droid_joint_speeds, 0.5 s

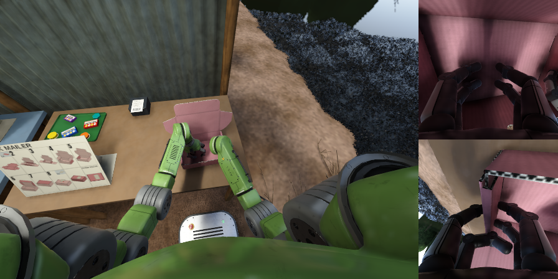R joints -17 -18 33 83 131 91 74, 510 -160 53, 46 -24 -85, -6 95 -30, 8, tips 19 0 139, 18 24 149, -18 17 145, -18 22 93. L joints -18 -2 42 51 161 104 -103, 493 3 22, 1 -24 -97, 4 -97 24, 24, tips 19 20 147, 18 -20 147, -18 -21 147, -18 20 146. Torso joints 766. Base. Camera 93 -9 818, 52 -7 -85, -14 -99 0

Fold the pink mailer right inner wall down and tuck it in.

[0.00, -0.05, 0.08, 0.07, -0.04, 0.12, -0.09, 1.00, 0.000, 0.000, 0.000, 0.000, -0.003, 0.000, 0.000, 0.000, 0.000, 0.000, -0.001, 0.004, 0.00, -0.02, 0.01, 0.01, 0.00, 0.00, 0.00, 0.80, 0.000, 0.000, 0.000, 0.000, 0.001, -0.003, 0.000, 0.002, 0.000, 0.000, 0.000, 0.000, 0.001, 0.000, 0.000, 0.002]
